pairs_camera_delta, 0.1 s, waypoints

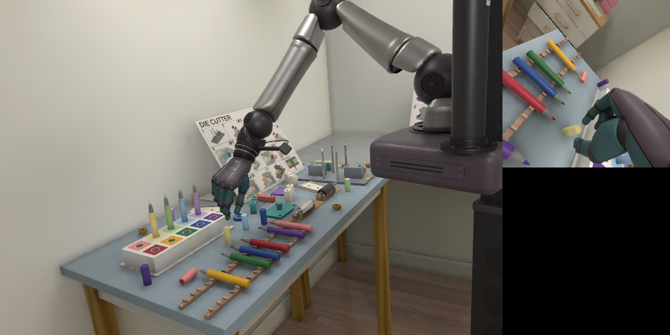R -47 113 963, -8 95 31, -54 22 -81, 12, tips 15 28 124, 15 66 126, 7 44 74, -10 40 66, -21 40 59. Base. Camera 420, -11 -96 -25

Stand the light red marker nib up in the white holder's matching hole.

position x=+27 y=-2 z=+7 rotation rx=-3.9 ry=+2.1 rz=-6.7 grip=+1 thumb thumb_x=+0 thumb_y=+0 thumb_z=+0 index index_x=+1 index_y=+1 index_z=+0 middle middle_x=+0 middle_y=+0 middle_z=+0 ring ring_x=+0 ring_y=+0 ring_z=-1 little little_x=+0 little_y=-1 little_z=+1 | base forward=+0 left=+0 turn_left=+0.0
